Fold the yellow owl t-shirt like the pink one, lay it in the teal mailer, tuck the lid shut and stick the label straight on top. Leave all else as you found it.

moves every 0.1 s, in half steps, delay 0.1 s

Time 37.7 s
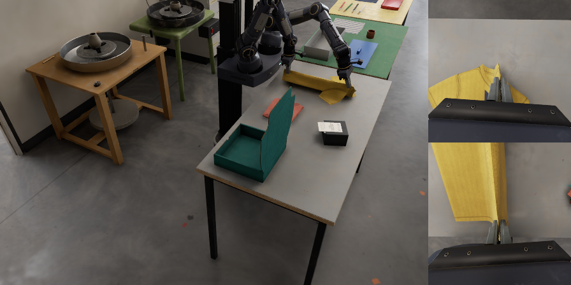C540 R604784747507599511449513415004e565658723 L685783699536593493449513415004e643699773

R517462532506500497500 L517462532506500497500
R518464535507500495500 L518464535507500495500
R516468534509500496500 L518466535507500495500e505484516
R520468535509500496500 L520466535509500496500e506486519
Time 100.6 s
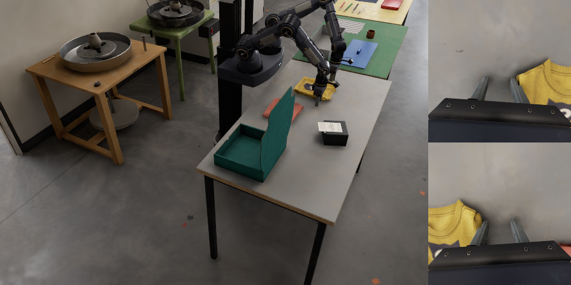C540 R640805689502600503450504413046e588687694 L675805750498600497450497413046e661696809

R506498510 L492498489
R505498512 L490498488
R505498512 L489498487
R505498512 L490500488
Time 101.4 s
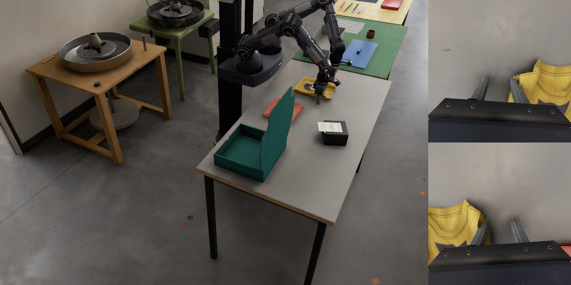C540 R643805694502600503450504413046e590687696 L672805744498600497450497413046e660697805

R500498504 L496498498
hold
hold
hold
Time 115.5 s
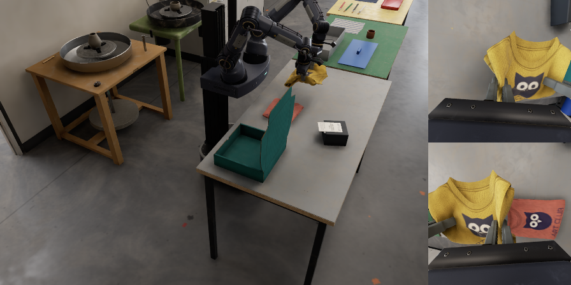C540 R612760682514596525452528417008e533666667 L629760710486596476453472416008e620677794

B487431501
B487430501
B486428502
B486425502
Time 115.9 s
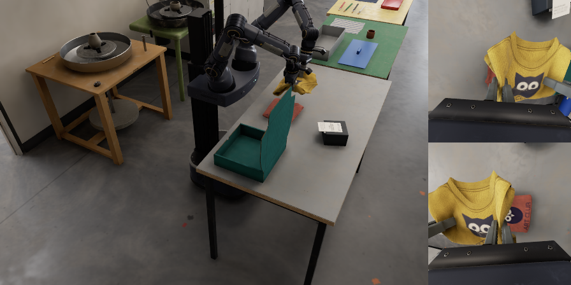C540 R592760658514596525453528417008e514666645 L608760686487596476453472416008e601677773

B486425502
B486426502
B486424502
B486426502
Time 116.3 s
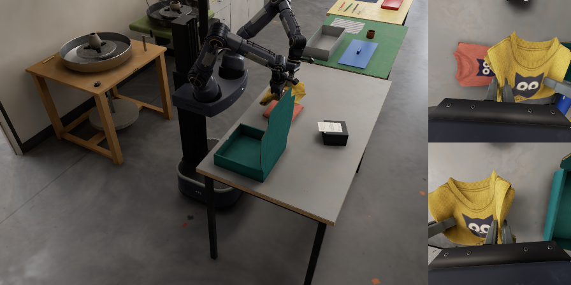C540 R571760635513596525453528416008e493666621 L587760663487596475454472416008e579677749

B486426502
B487428502
B487430502
B488433502
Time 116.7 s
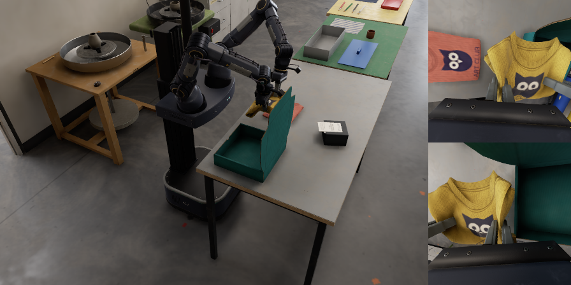C540 R551760611513596525454528416008e474666597 L567760639487596475454472416008e559677726

B488435502
B489439501
B489442501
B490447501
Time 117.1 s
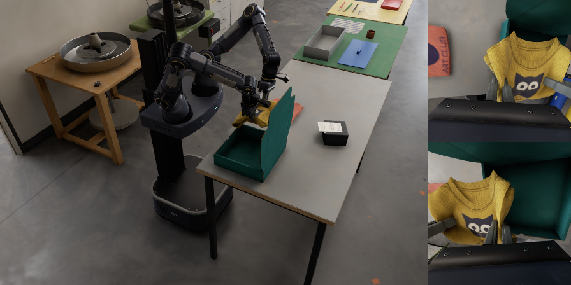C540 R533760590513596525454528416008e456666576 L549760619487596475455472415008e541677705

B491452502
B492457501
R501498503497500501500 B492461501
B494467501
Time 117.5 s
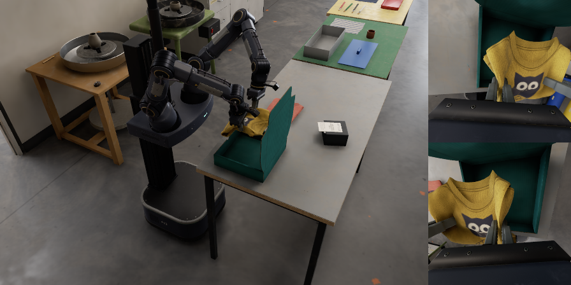C540 R520760575513596525454528416008e443666560 L536760603487596475455472415008e527677690

R498498504 B495473501
B496478500
B497484500
B498490500
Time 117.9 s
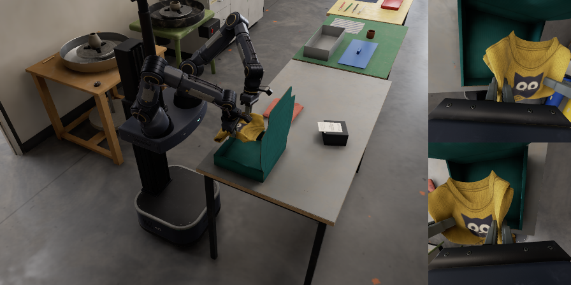C540 R512760565513596524454527415008e435666551 L528760594487596475455472415008e519677680

hold
hold
hold
hold
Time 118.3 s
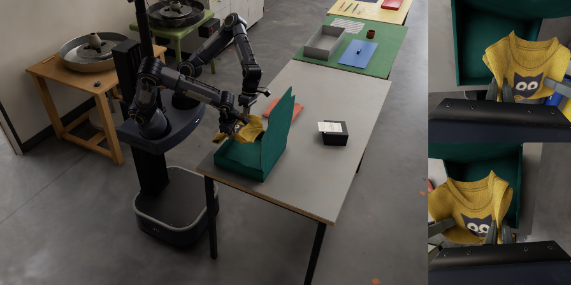C540 R510760563513596524454527415008e433666549 L526760592487596475455472415008e517677678

hold
hold
R501498503 L501498503
R504498502 L504500502
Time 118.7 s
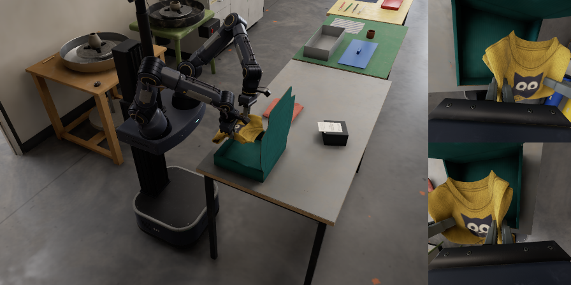C540 R510760563513596524454527415008e433666549 L526760592487596475455472415008e517677678

R507500504 L508500502
R512502504 L513500505
R517502507497502501500 L520500506501502498500
R521504507 L523504508503502499500
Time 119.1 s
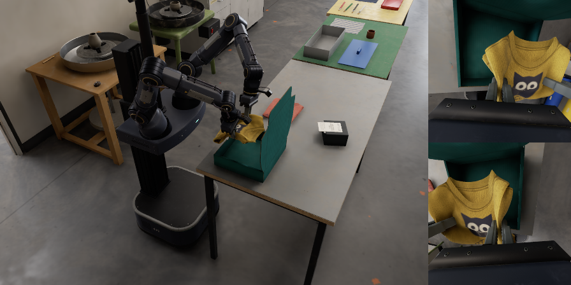C540 R512760564513596524454527415008e435667549 L528760592487596475455472415008e518677679

R525506509 L525506509503502499500
R528508508500502500500 L529508509
R528510508497502501500 L530510507501502498500
R526514507497502501500 L528514506504504497500
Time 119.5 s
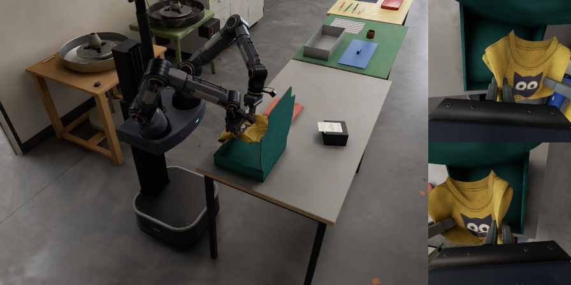C540 R518761566512597523453526416008e440669550 L534761594487596477454474415008e519679678

R523516503497502501500 L523516503
R516518500 L518518501503502499500
R513522498498502499500 L513522500
R508526498 L508524498
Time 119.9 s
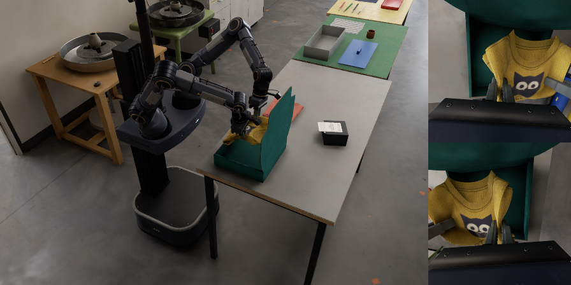C540 R522765566512597521452524416008e446671551 L539765594488597479452475416008e522682677

R506530497 L506528497
R505534496 L506532497
R505536496 L505536496
R502538496 L504538497
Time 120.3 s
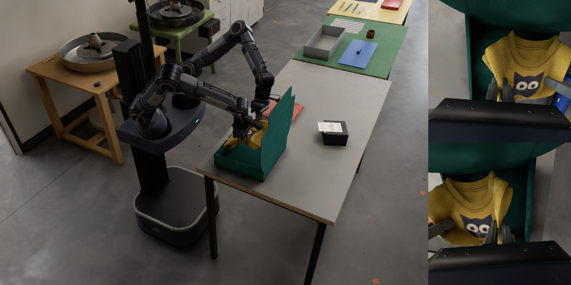C540 R525772566512597521452524416008e450674550 L541771594488597479451476416008e524685675

R502536496 L501538498
R501536498 L500538500e514524494
R500536500 L500536500e514524494
R497534501 L500534500
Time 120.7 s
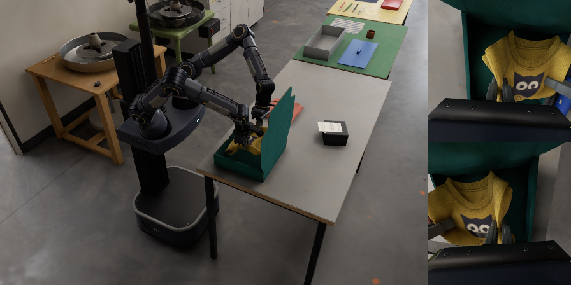C540 R526780565512597521451524416008e454678549 L542780593488597479452476416008e527689673

R498534499 L499536502
R500534500 L499534502
R500536500 L502534501
R500536500 L500536500
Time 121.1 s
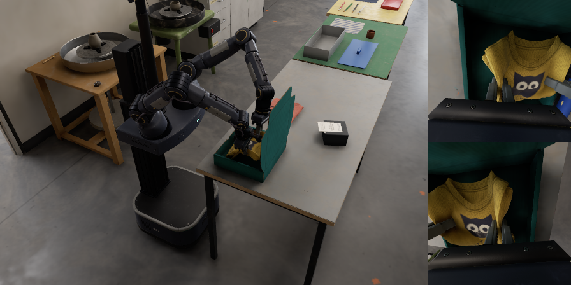C540 R526788565512597521451524416008e457682548 L542788593488597479451476416008e529693671

R501534498 L503534499501500498500
R502532496 L504532497
R503530495499500502500 L504530497
R505526496 L504526497501500498500
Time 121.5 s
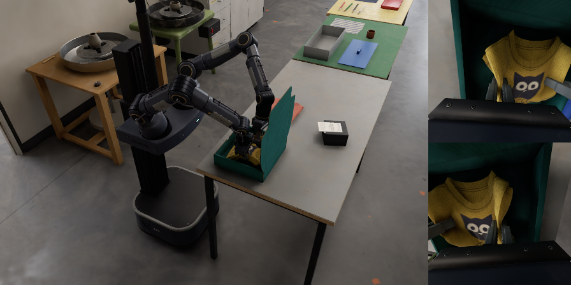C540 R527796564512597521452524416008e461686547 L543795593488597480451476416008e531697669

R504522497497500501500 L504522497
R503520499 L504518497
R504514497 L503516499
R504510497 L503512499501500498500
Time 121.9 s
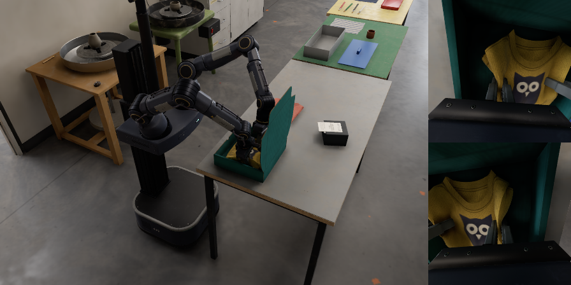C540 R528801564511597520451523416008e464690547 L544801592489597480451477416008e533700667

R501506498 L501506498
R500504500 L500502500
L500502500
hold
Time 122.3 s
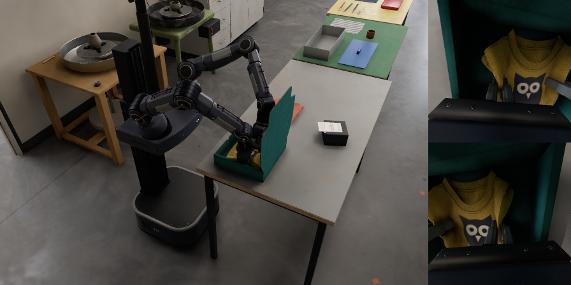C540 R528803563511597520451523416008e465691547 L545803592489597480451478416008e533701666

hold
L497498501
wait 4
R497498501500500500512 L499498502500500500512
R496496498500500500520 L499498502500500500520
R495496497 L500496504
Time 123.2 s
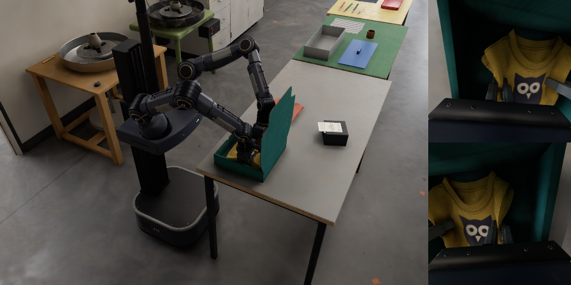C540 R529803563511597520451523416008e465691547 L545803591489597480451478416008e533702666

R496496495500500500521 L502494505500500500519
R496494495497500501500 L502492505503500499500
R496490495 L502492505504500497500
R496488495496500503500 L501488507504500497500
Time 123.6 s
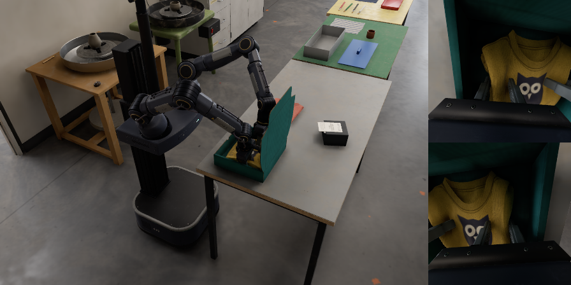C540 R528802562511598519451522416036e464691547 L546802592489598481451478416037e533701666

R494486494496502503500 L502486508504500497500e500496504
R494480494495500502500 L502480508504500497500
R494474494495500502500 L501474507504500497500
R495466497496500503500 L499466506505500498500
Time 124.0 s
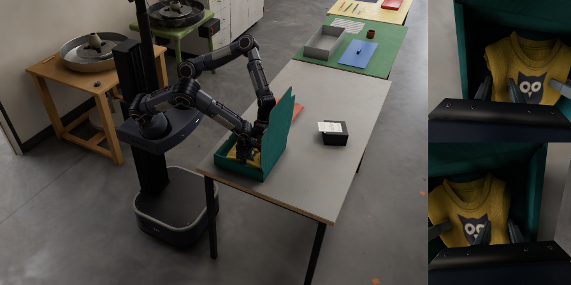C540 R527799561510598516451519415036e464688548 L546799594491598484451481415037e532699667

R495458497496500503500 L500458504504500497500
R493450496 L500450504
R492444498 L499444506
R492438498 L498438508
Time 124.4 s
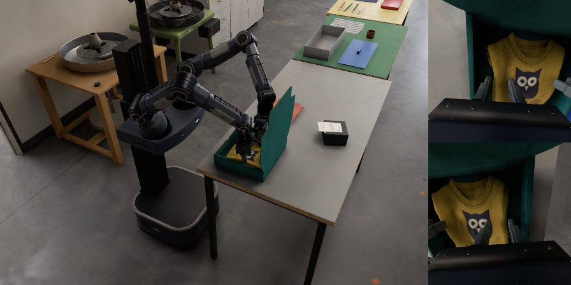C540 R526791560508599514450516415036e460683550 L547791595492599486450484415037e529694668

R491436495 L497436510
R489434492 L500434513
R487432491 L501432514502500501500e486478522
R487436491 L503434515
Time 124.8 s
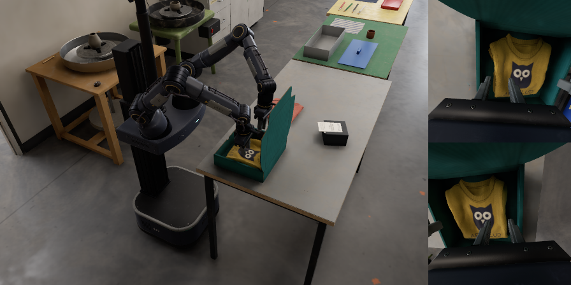C540 R525778559508599514450516415036e454676551 L547778597492599486450484415037e525687672

R486440488 L504440518
R486446488 L504446518
R486454488 L504454518
R489466492 L502466513
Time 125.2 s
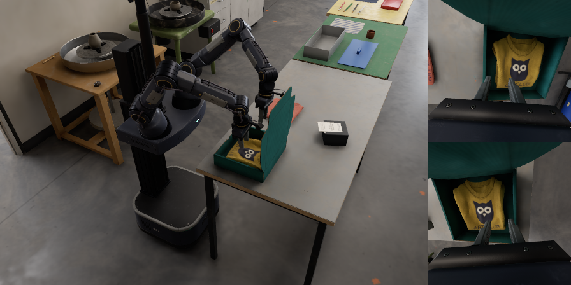C540 R522765556508599514450516415036e447671552 L548765600492599487450484415037e522682676

R492478494 L502476510
R495488497
L499494502
hold
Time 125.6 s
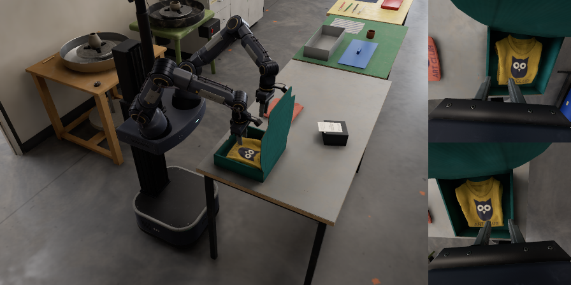C540 R521760555508599514450516415036e444669552 L548760602492599487450484415037e520680678

hold
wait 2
R500500500498498499471 L497500501501502498471
R500500500498494499500 L497500501499506497500
R497500501498490499500 L497502501499512497500
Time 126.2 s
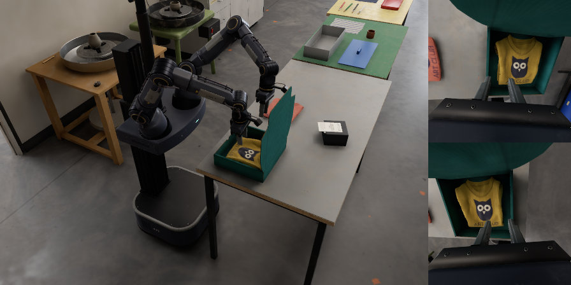C540 R521760555508599513451516414036e444669552 L548760602492599487449485415037e520680678

R497502501496486498500 L499502502499516497500
R499504502495478497500 L500504500500522496500
R500506500495472497500 L500506500499526493500
R500510500493468496500 L500510500500532491500
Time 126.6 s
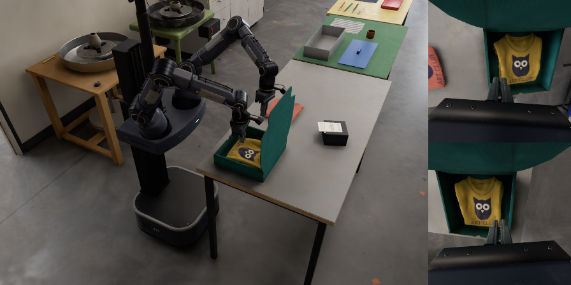C540 R521761555508599512463514408004e444670551 L549761602493599488438486423005e521680678

R501512498491466495500 L501512498500536491500
R501514498491462495500 L501514498500538491500
R501516498493460496500 L501516498500538491500e513518500
R503516499494460494500 L502516496498540490500
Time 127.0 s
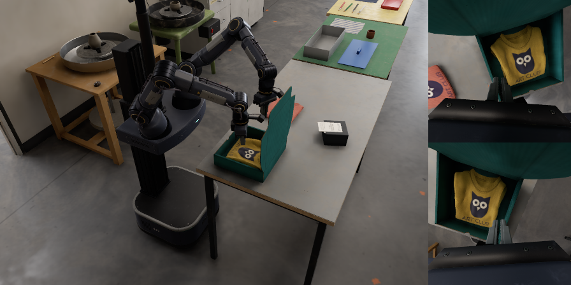C540 R521763554508599509485510402004e445671550 L549763602496599489422490439005e522682678

R503516499492462494500 L504518497498540490500
R503518499491462495500 L502518496498540490500
R504520497491462495500e510514485 L502518496500538491500
R506520497491462495500e509516484 L505520496500538491500
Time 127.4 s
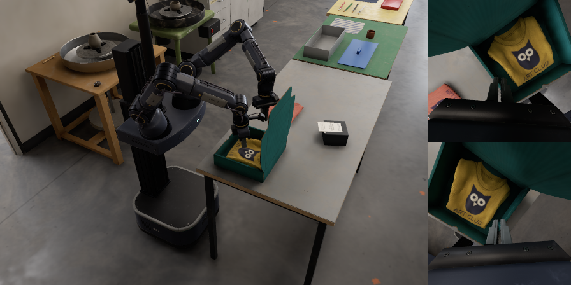C540 R522767554510599506514505401004e446673549 L550767601500599489407496464005e524685678

R506520497492462494500 L506520494500538491500
R505522498491462495500 L505522496498536490500
R507522495491466495500 L506522494499534488500
R511526492491468495500 L509526491501534489500
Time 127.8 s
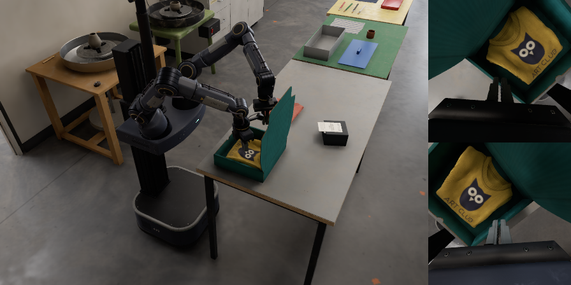C540 R524773553512599502544497410004e448676546 L551772600504599488400503494005e526688677

R515528490488468496500 L513528489501532489500
R517530489488468496500 L517530489501530489500
R517532489489468494500 L518532487501532489500
R517534489491468495500 L518534487501532489500e517532489
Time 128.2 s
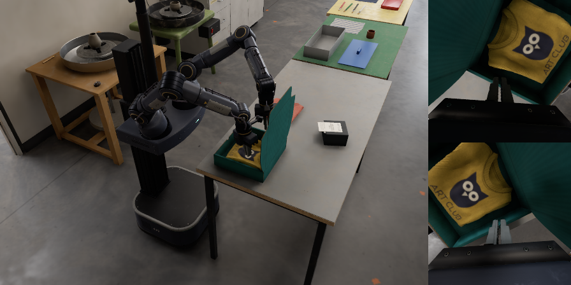C540 R527778551514599499562490422004e452679545 L554778598508599488402510515005e529692675

R516534488491468495500 L517534489502532488500e516532491
R516534488488470496500 L516534491501532489500
R515532490489472494500 L514532491501530489500
R510534494493476496500 L510534494500524491500
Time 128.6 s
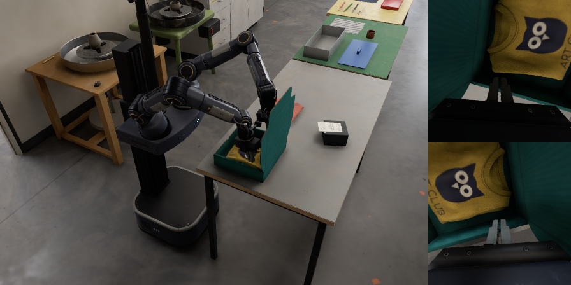C540 R531787548519598495579482442004e455684543 L559787595513598486411517541005e532698673

R506532497495484497500 L505532496499516493500
R505534496496492498500 L503534499
R504532497 L503532499
R504534497 L501532498500500500500
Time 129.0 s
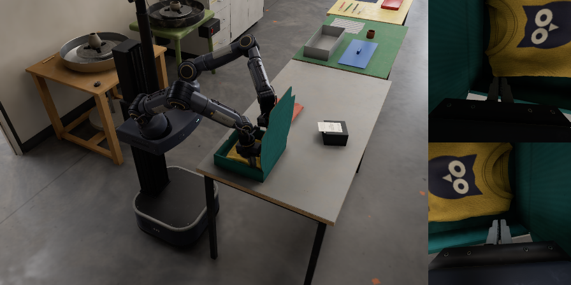C540 R533794547521598494584479450004e459688542 L560794594515598485416521550005e534702672

R504532497 L501530498
R501528498 L500528500
R500524500 L500524500
R498520499 L499520502
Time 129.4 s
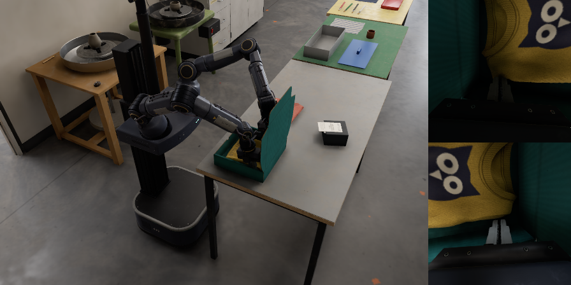C540 R534801547521598494584479450004e462692542 L561800594515598485416521550005e535705670

R500516500 L499516502
R498510499 L500510500500500500497
R497506501 L498506499
hold
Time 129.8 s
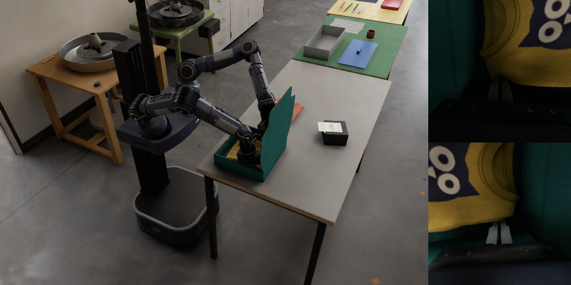C540 R534804547521598494584479450004e463695542 L561804594515598485416521550005e536707669

R499500502 L497502501500500500507
hold
hold
hold
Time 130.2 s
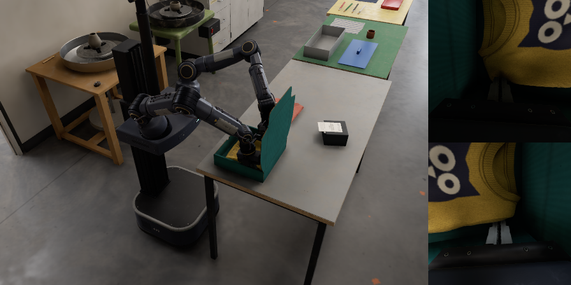C540 R534804547521598494584479450004e464695542 L561804593515598485416521550004e536707669

hold
L496500500
R499498502 L495500497
R500498504 L492502494497500501500
R502498505 L490502490496502503500
R502498505503500499500 L487500486496502503500
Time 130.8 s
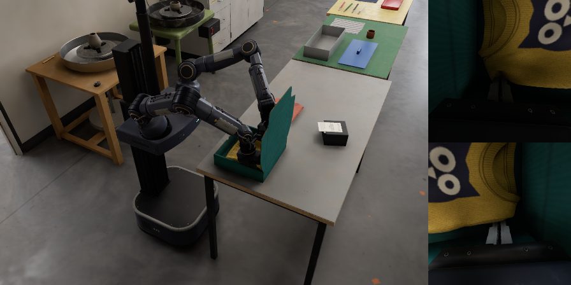C540 R535804547521598494584479450004e464695542 L561804593515598484416521549004e536708668

R502498505503498499497 L486500484496502503500
R501498507 L486502484496500503500
R501498507501500498500 L488502484496500503500e505514496
R502500508501500498509 L488500484496502503500e505514496
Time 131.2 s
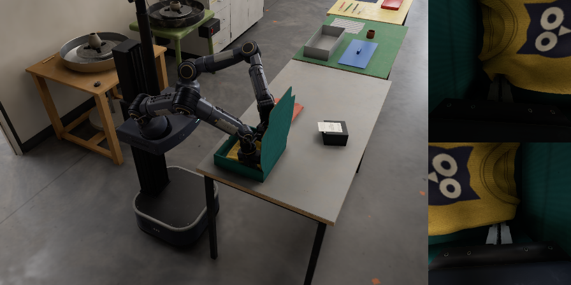C540 R535804548521598495585479451004e464695542 L559804590513597482416521550004e536708667

R502500505 L488500484495502502500e505514496
R503498506503500499500 L486500484
R502498505 L487502486496500503500
R500500504 L490502488
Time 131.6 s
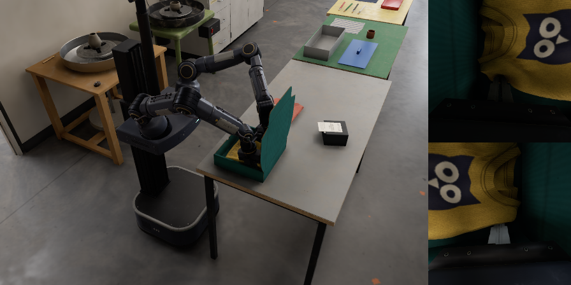C540 R536804549522598496584479450003e464695542 L557804587512597479416521550004e536710667

L494500494
R499498502 L495500497
hold
hold
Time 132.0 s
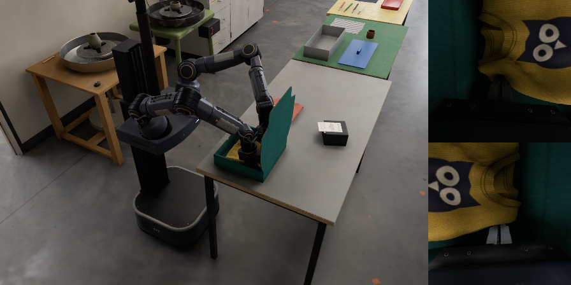C540 R536804550522598497584479450003e464696542 L556804585511597478416521549004e537710666

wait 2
R497494501 L497496501
R496488500 L497490501
R495478497 L498478504
R493470496 L499468506
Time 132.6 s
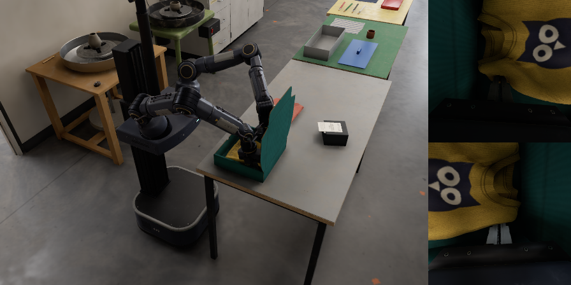C540 R536803550522598497584479450003e464695542 L556803585511597478416521549004e536710666

R492458498 L500456509
R489448499502500501500 L500446513499500502500
R486440501504498502500 L498440517501500503500
R485436503 L499436520503500504500
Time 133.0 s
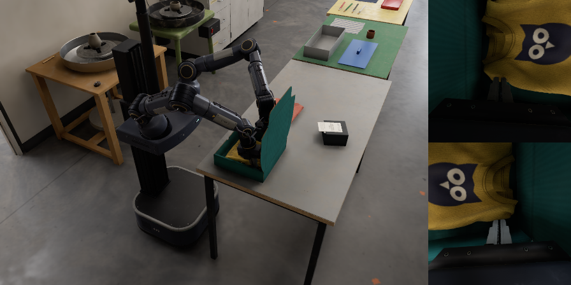C540 R535797549522597497584479450003e460690541 L556796586511597478416521550004e535705670

R485434503504500502500 L498434521503500504500
R485432503504500502512 L498432524503500504512e489476528
R483436502504500502500 L497436526
R484438500504500502527 L500438525501500503526
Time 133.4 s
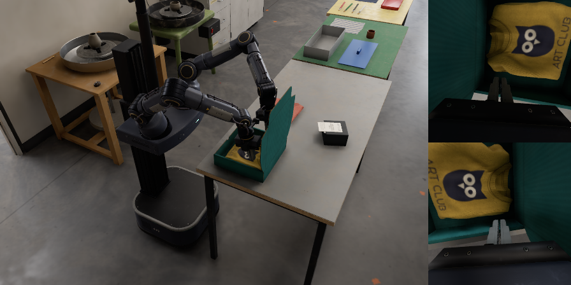C540 R532781550521598500585482450003e453683541 L556781591508598479415518550004e532698675

R481436497504500502500 L500436525501500503500
R481436497504500502514 L499438527501500503522
R481440497504500500500 L499442527501500503500
R483446498 L500448525
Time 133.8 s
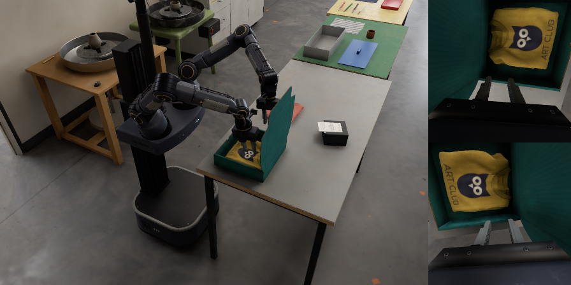C540 R528768549520598502585484450036e445678541 L556768597506598480415516550036e529692681

R484456496502498501500 L502456522502500501500
R488466496 L499466518
R493476496502500501500 L501476512502500501500
R494484499 L498486508
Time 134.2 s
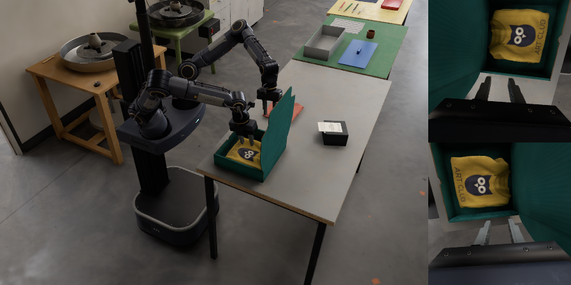C540 R526759548519598504585485450036e440674542 L556758601506598481415515550036e525687685

L498492504
hold
hold
hold
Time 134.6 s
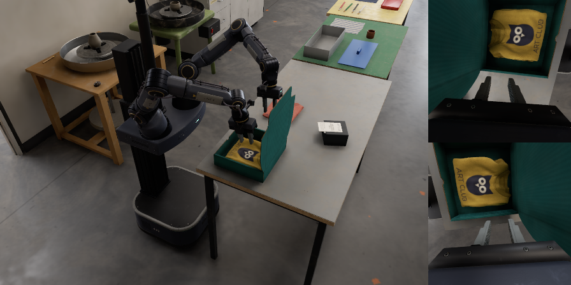C540 R525757548519598505585486450036e439674542 L557756602505598481415514550036e525687685

hold
R498494499 L500496504
R496490495 L501490507
R494480490502500501500 L503480511499500502500
R492472485 L506474514
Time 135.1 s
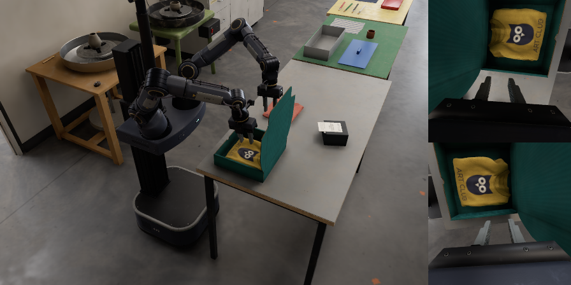C540 R525756548519598505585486450036e439674542 L557756603505598481415514550036e524686686

R493464480504500500500 L512464520498502504500e501502512
R492458477504500500500 L515456522500500504500e501502512
R494454474504500500500 L519454519500500504500
R494452474504498502500 L521452516498500504500
